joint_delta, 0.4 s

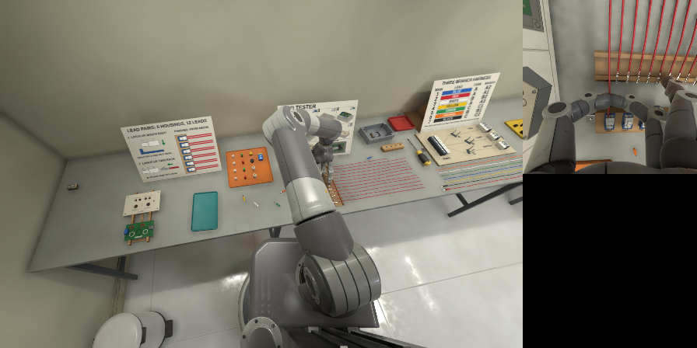R joints -18 82 -49 80 50 62 103, 639 -145 31, -7 -3 -100, -98 -19 8, 0, tips 0 -9 158, 30 95 176, 0 7 161, -30 95 176. Torso joints 910. Base. Camera 9 156 985, 53 0 -85, 1 -100 0

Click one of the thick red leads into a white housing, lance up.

R494498501504501499502500t500516488i500500500m500472479r500500500 B500500500
